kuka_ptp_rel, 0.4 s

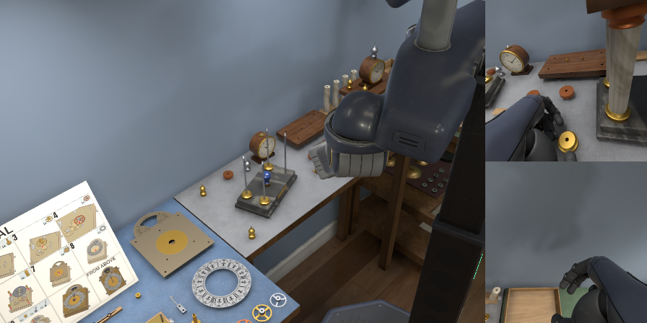R joints 86 76 -32 74 43 -99 5, 347 -684 1212, 1 0 -100, 69 -72 1, 37, tips 15 21 124, 23 72 125, 6 73 125, -10 41 66, -22 39 59. L joints -57 49 -68 44 3 -78 133, 292 -313 829, 12 -35 -93, -96 -27 -2, 25, tips 16 -19 106, 16 -74 107, 6 -44 74, -10 -40 66, -21 -40 59. Torso joints 662. Base. Camera -199 930 1889, 47 -61 -63, -82 -57 -7

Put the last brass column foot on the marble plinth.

R: PTP_REL {A1 0.02, A2 0.00, A3 0.01, A4 -0.07, A5 0.01, A6 0.04, A7 -0.05}
R: GRIP(37.0)
L: PTP_REL {A1 -0.67, A2 0.20, A3 0.11, A4 -1.00, A5 0.21, A6 0.21, A7 0.16}
